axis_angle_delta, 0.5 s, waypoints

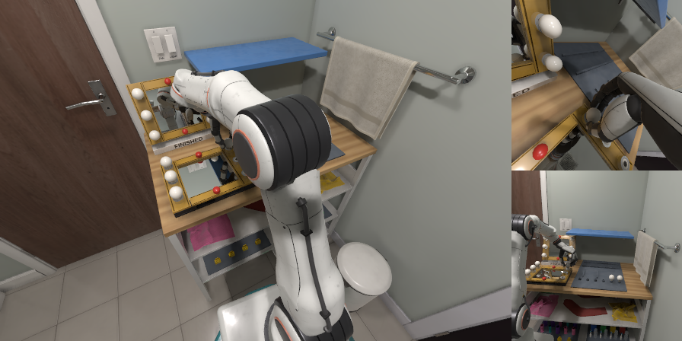R 684 6 84, -1 0 -100, 49 -87 0, 34, tips 21 36 176, 33 92 177, 9 91 178, -14 57 93, -30 55 84. Base. Head -20 45. Camera 18 129 584, 67 -24 -71, -34 -94 0

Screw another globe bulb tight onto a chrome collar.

position: 0.0 0.0 0.0; rotation: -0.01 -0.03 -1.00 14.9; gripper: 1.8; thumb: 0.1 0.8 -0.2; index: 0.0 -0.4 -0.1; middle: -0.1 -0.6 -0.1; ring: 0.0 0.0 -0.1; little: 0.0 0.1 -0.1
base: 0.0 0.0 0.0
head: 0.1 0.0
